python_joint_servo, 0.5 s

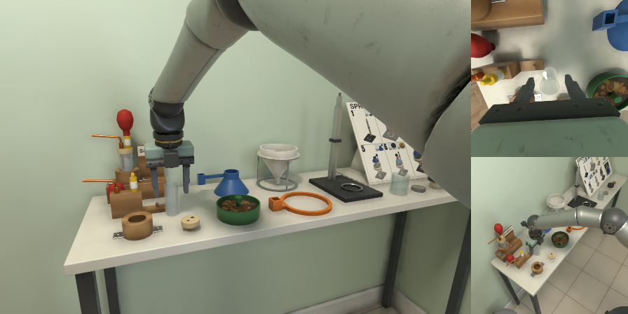R joints -1 58 14 62 -15 55 15, 730 86 65, 10 0 -99, 0 -100 0, 62. Torso joints 469. Base. Camera 80 143 316, 91 -32 -25, -33 -94 1
arm.servo_j([-0.011, 1.016, 0.236, 1.082, -0.262, 0.968, 0.263])
arm.gripper.move(0.062)
torso.move(0.469)
base.move(0.000, 0.000, 0.000)

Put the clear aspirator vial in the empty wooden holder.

arm.servo_j([-0.011, 1.015, 0.236, 1.086, -0.262, 0.965, 0.264])
arm.gripper.move(0.024)
